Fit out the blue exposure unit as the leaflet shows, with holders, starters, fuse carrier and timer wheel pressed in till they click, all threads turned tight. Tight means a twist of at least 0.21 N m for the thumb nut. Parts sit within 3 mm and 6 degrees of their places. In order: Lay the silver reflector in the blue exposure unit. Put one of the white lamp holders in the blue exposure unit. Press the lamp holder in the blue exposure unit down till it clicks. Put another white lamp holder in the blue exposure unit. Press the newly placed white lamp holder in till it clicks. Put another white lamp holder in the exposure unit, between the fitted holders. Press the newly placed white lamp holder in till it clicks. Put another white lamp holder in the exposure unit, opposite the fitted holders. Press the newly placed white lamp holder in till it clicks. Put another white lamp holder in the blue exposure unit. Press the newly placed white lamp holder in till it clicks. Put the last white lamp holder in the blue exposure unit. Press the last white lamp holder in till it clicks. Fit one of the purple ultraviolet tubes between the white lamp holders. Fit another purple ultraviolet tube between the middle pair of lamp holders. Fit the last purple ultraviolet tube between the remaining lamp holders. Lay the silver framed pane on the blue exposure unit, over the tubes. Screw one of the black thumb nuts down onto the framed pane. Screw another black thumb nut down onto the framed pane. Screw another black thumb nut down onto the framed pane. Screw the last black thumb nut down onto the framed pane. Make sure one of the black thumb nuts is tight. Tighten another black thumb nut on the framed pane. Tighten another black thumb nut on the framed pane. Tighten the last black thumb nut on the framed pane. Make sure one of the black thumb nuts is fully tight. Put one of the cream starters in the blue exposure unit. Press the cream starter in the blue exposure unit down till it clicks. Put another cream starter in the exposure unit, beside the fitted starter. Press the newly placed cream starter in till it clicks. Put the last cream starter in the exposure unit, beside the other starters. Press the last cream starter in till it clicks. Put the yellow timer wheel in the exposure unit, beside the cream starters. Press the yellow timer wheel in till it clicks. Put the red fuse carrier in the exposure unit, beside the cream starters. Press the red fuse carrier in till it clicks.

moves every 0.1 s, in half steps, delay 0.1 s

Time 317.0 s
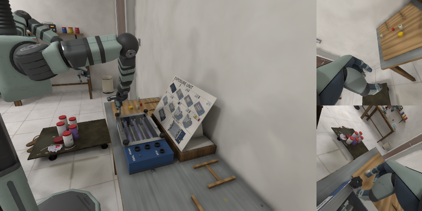C524 R441614480499600501452499588023t512515604i513564605m505537562r492534556e470513415 L372582531500600501438501422023t513485605i513436605m505463562r492466555e303490515

R503500497
hold
hold
hold
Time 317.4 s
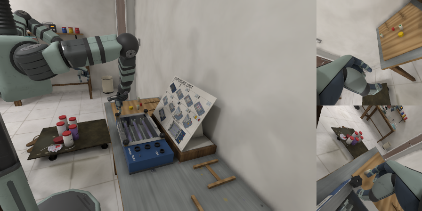C524 R442614480499600501453499588023t512515604i513564605m505537562r492534556e470513414 L372582531500600501438501422023t513485605i513436605m505463562r492466555e303490515

R490510494500504498500
R484520491500508498500
R486526493500506500500
R493524496
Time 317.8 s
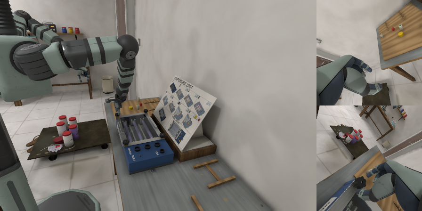C524 R440617479500600501456499590023t512515604i513564605m505537562r492534556e470514415 L372582531500600501438501422023t513485605i513436605m505463562r492466555e303490515

R497514497502502500500
R500504498
R500500498500500500500
hold
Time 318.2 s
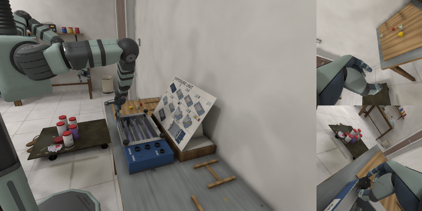C524 R439620479500600501457499590023t512515604i513564605m505537562r492534556e470517416 L372582531500600501438501422023t513485605i513436605m505463562r492466555e303490515

Rt501502500i500499500
Rt501505500i500496500
Rt500505500
Rt500505500i500495500
Rt500504500i500496500
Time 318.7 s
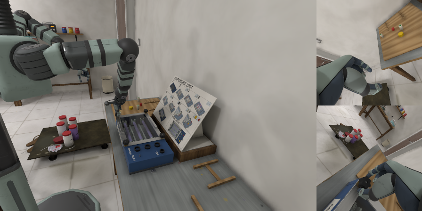C524 R439620479500600501457499590019t513518605i513562605m505537562r492534556e470517416 L372582531500600501438501422023t513485605i513436605m505463562r492466555e303490515

Rt500504500i500496500
Rt500504500i500496500
Rt500504500i500496500
Rt500500499i500499500
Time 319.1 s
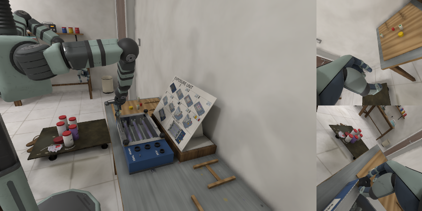C524 R439620479500600501457499590012t513522605i513557605m505537562r492534556e470517416 L372582531500600501438501422023t513485605i513436605m505463562r492466555e303490515

Rt501510497i501490497m500500499r500500499
Rt502521493i503480493m500500497r500500497
Rt503528489i504474489
Rm500500497
Ri504475489m500500497r500500498
Rr500500498
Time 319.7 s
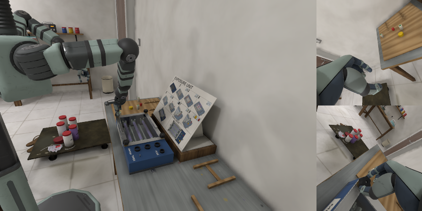C524 R439620479500600501457499590009t513524604i514555605m505537559r492534553e470517416 L372582531500600501438501422023t513485605i513436605m505463562r492466555e303490515

Rm500500497r500500498
hold
Rm500500498r500500498
R500498498500506500500m500500498r500500498
R500498498500540500500
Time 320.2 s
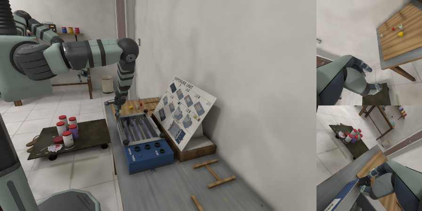C524 R439620479500600501457499590009t513524604i512555605m506537555r492534550e470517416 L372582531500600501438501422023t513485605i513436605m505463562r492466555e303490515

R500498500500574500500m500501498r500501498
R500498498500590500500e496514511
R500498498501592498500
R502500500501584498500
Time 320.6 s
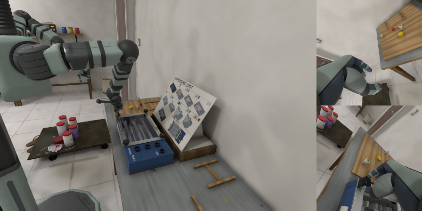C524 R439620479499600501510499599010t510524604i512555605m506538553r492535548e470519417 L372582531500600501438501422023t513485605i513436605m505463562r492466555e303490515

R501500498500576500500r500501499
R503500497500572500500
R503500497500572498500t511527490
R505498495500574498500
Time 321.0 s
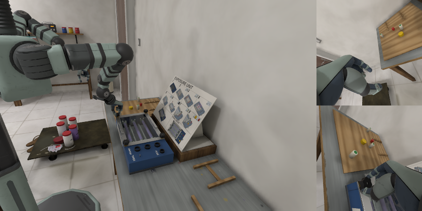C524 R438620480499600501562500578009t504524603i513554604m506538553r492535547e463523429 L372583532500600501438501422023t513485605i513436605m505463562r492466555e303490515

R504498493500582498500t516527489r499501500e422516578
R504498491500588498500e404488582
R504496491500564498500t519528489i504478490e430484553
R504496491500528498500e469494524
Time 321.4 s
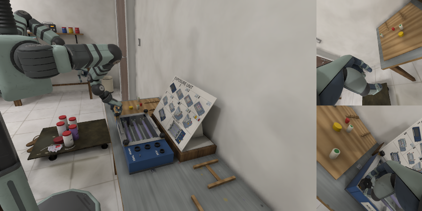C524 R438620480500600502595500532008t501525603i514553604m506538553r491536547e447525445 L372583532500600501438501422023t513485605i513436605m505463562r492466555e303490515

Rt523528489i503478491
R502496489498504500500
Rt524528488i502479491
R501498494498504500500t523528488i500477489
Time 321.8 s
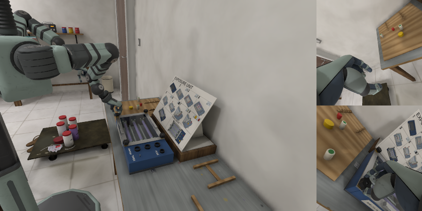C524 R439620479500600502597500526007t503525603i518553605m506538553r491536547e443524448 L372582531500600501437501422023t513485605i513436605m505463562r492466555e303490515

R503498495498532500500e473496517
R503498493500564500500e442488532
R503498493500554500500
R500496492498526500500e481494508
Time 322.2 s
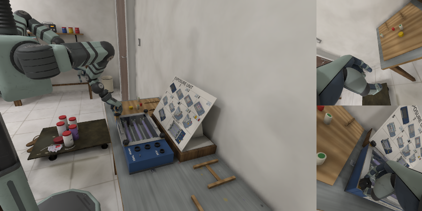C524 R439620480501600502600499499007t501525603i516553605m506538553r491536547e437523451 L372583532500600501438501422023t513485605i513436605m505463562r492466555e303490515

hold
hold
R500496492t520524492i501479491
R500494492t510510498i499491497e491494504
